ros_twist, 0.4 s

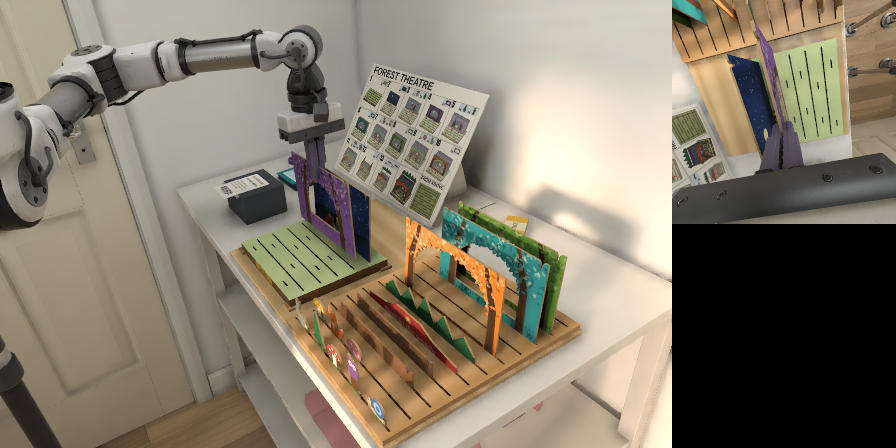R 723 109 197, 0 -5 -100, -100 -1 0, 2. Base. Camera 344 -685 591, 39 77 -50, 86 -50 -9

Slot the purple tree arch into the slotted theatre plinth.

twist: {linear: {x: 0.003, y: 0.018, z: -0.039}, angular: {x: 0.00, y: 0.00, z: 0.00}}
gripper: {position: 0.000}
cmd_vel: {linear: {x: 0.000, y: 0.000}, angular: {z: 0.000}}
